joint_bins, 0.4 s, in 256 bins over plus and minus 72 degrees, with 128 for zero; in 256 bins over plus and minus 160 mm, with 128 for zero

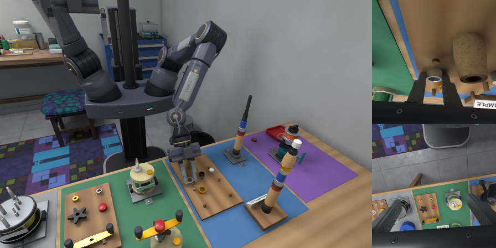R joints -29 5 0 83 -17 100 27, 364 -151 441, 0 0 -100, 0 100 0, 110. L joints -1 60 12 97 -123 35 114, 613 113 26, 64 3 -77, -4 100 0, 25. Torso joints 495. Base. Camera 1049 -100 583, -77 32 -56, 35 93 6

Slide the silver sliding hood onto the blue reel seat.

128 128 128 128 128 128 128 255 126 122 128 130 136 127 122 3 128 128 128 128
